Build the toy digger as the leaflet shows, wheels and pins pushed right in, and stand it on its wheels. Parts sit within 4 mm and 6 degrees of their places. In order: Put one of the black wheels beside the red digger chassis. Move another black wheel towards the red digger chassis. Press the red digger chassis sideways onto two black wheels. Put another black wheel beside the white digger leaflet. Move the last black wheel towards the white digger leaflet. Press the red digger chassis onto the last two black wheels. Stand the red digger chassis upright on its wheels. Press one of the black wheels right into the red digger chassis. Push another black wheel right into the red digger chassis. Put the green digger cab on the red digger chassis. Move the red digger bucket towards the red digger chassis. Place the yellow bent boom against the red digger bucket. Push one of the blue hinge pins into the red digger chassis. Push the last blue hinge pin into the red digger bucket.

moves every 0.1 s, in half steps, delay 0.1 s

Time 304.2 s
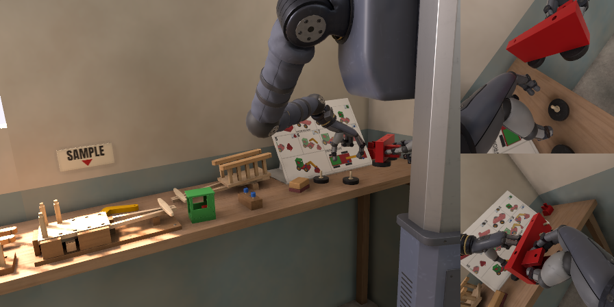C513 R621570531421526555558503581024t515526624i524565625m507565626r490543556l478542551e698534432 L597581565505600504401506490070t515496625i523410625m506411625r490460566l478461559e517537504

L490476503501464497500
L490476503501464497500
L488476504503464496500
L489476501502466495500
L489474501502466495500
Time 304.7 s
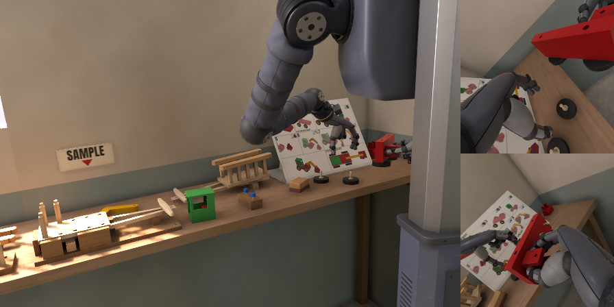C513 R621570531421526555558503581024t515526624i524565625m507565626r490543556l478542551e698534432 L594574566507599508410510457070t515496625i523410625m506411625r490460566l478461559e513541497

L490476503501464497500
L490476503501464497500
L492476502501464497500
L492476502501464497500
L492476502503466496500
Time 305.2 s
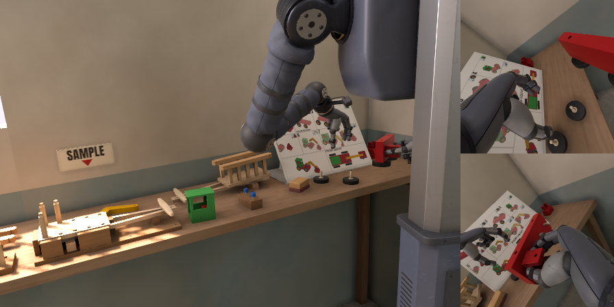C513 R621570531421526555558503581024t515526624i524565625m507565626r490543556l478542551e698534432 L591567567507599511430513430070t515496625i523410625m506411625r490460566l478461559e516545491

L489476501503464496500
L489476501503464496500
L490476503501468497500
L492478502501470497500
L495484503502476499500e513504500
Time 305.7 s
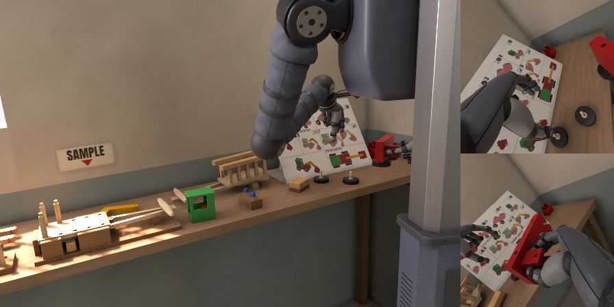C513 R621570531421526555558503581024t515526624i524565625m507565626r490543556l478542551e698534432 L588560568507599515457516411070t515496625i523410625m506411625r490460566l478461559e522549487

L498488501502484499500e501498506
L497494499
L497498499500498500500
hold
hold
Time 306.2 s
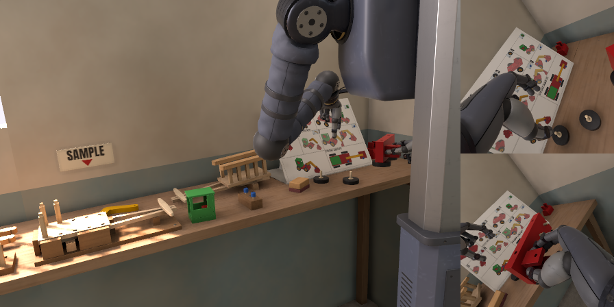C513 R621570531421526555558503581024t515526624i524565625m507565626r490543556l478542551e698534432 L587558568506598516467518407070t515496625i523410625m506411625r490460566l478461559e522548488

Rt504536485m499482492 Lt500499500
Lt516493501i501491499m500496501r500500501
Lt544467494i502476494m500481501r500500517l501502505
Lt554443478i502463485m499457493r496473548l497493528
Lt535427460i502464480m498450482r493421545l487457544
Lt498432456i501473480m498464481r493403513l477425523
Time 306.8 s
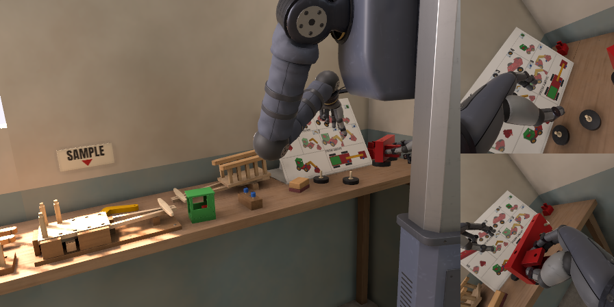C513 R621570531421526555558503581024t516526624i524565625m507565625r490543556l478542551e698534432 L587558568506598516467517407061t569453612i526379615m506377623r488448606l480458580e523548488

Lt484457471r497428482l485430498
L500500500t487482487i500495495m500493493r500479489l497460482
Lt494498500i497509509m499503502r500497497
Lt496512509i491539526m499540519r501520511l501503502
Lt489527513i491570527m500587506r504569509l506540516
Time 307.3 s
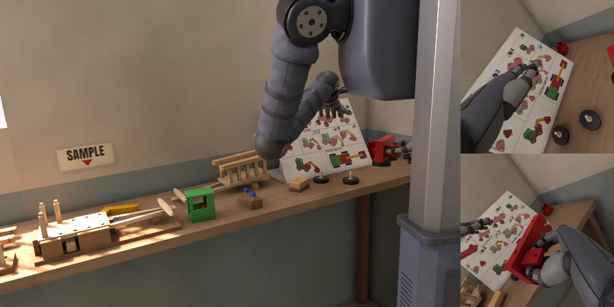C513 R621570531421526555558503581024t516526624i524565625m507565625r490543556l478542551e698534432 L587558568506598516467517407025t559400577i524366606m504355609r483364606l460381588e523548488

Lt479539508i496578512m502592469r506591475l515573497
Lt468544495i499549501m502557450r506567450l515568467
Lt477530493r502525456l504535460
Lt487515496i500504499r501503482l505507477
Lt495505498i500502500r500500494l503500492
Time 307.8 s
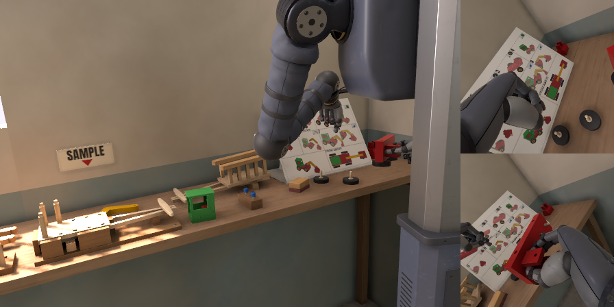C513 R621570531421526555558503581024t516526624i524565625m507565625r490543556l478542551e698534432 L587558568506598516467518407000t525452582i517447626m506456576r490460569l476461566e523548488

R500498500502498499500 Lt497503498i500505499l502500496
R499496498504492495500 Ll501500497
R497494495508484489500t502536485i498483494
R496492493512478484500
R496492493516474482500
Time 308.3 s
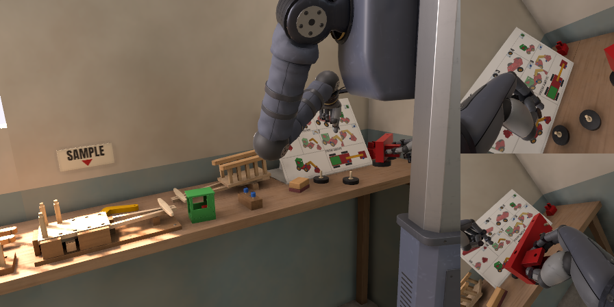C513 R621570530418528550551497586024t516526624i525565625m507565625r490543556l478542551e702532435 L587558568506598516467518407000t521456580i517452625m506457575r490460566l478461560e523548488

R496492493516472482500
R495492491515472481500
R494488494515474481500t502535486i497484494m498483493
R492488493516472482500
R493490495515472481500
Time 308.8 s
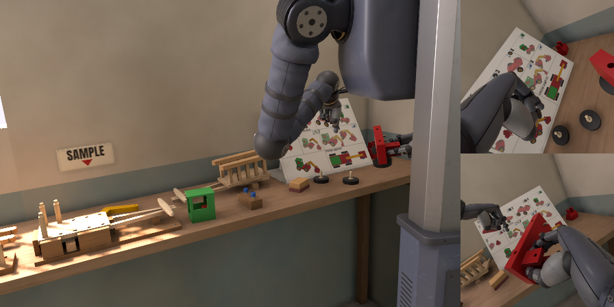C513 R619568528413538532525477594024t516526624i525565625m506565625r490543556l478542551e713526446 L587558568506598516467517407000t521456580i517452625m506457575r490460566l478461560e523548488

R495494498514474479500
R494494501513476477500
R490494503513476477500
R491496505512476475500t502536485i497483494
R491496505512476475500
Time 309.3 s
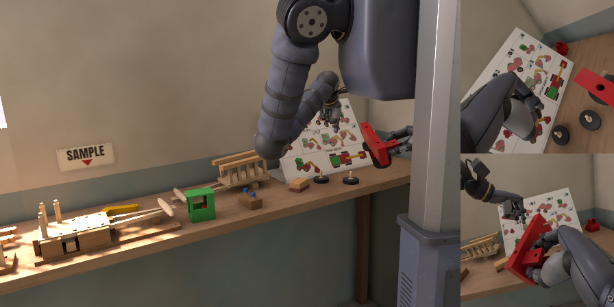C513 R617567527417553516495464593024t516526624i525565625m506565626r490543556l478542551e717523453 L587558568506598516467517407000t521456580i517452625m506457575r490460566l478461560e523548488

R489496506512478475500
R489496506512478475500
R490496503512478475500
R489496506513478475500
R489496506513480475500t502535486
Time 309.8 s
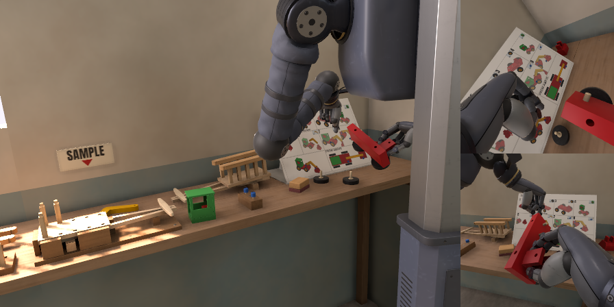C513 R615567528430571506466459585024t515526624i525565625m506565626r490543556l478542551e713527452 L587558568506598516467517407000t521456580i517452625m506457575r490460566l478461560e523548488

R489498506515482474500
R489498506514484472500
R488498507514484472500t503534486
R488500507514486472500
R488500507514486472500i496484494
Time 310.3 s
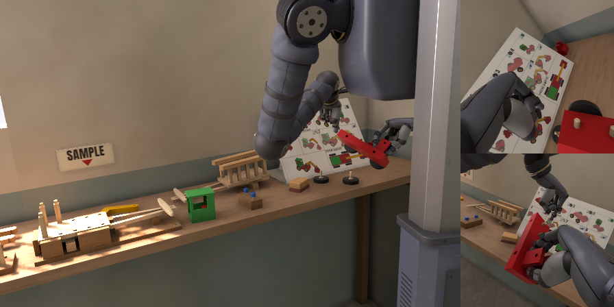C513 R613568530450587507442461572024t515526624i525565625m506565626r490543556l478542551e708534455 L587558568506598516467517407000t521456580i517452625m506457575r490460566l478461560e523548488

R489500506514484472500e476524520
R488500504516484471500e476522522
R487500505516488471500t503535486i498482494
R489500506517490473500t503536485m500482492
R493500504512494484500
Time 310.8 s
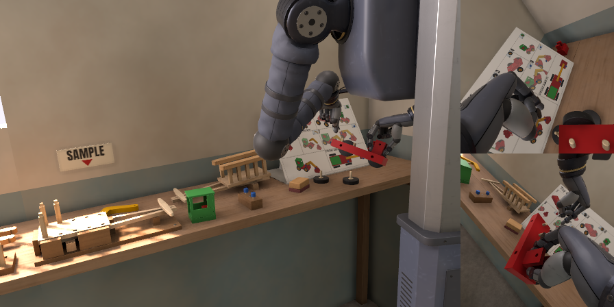C513 R611569532475596515424471558024t515527624i525565625m506566626r490543556l478542551e701540461 L587558568506598516467517407000t521456580i517452625m506457575r490460566l478461560e523548488

hold
Rt504535486i497483494m498481491
Rt505534487i497484494
R500498500502500499500t505532488m498482492
R495500503509496488500
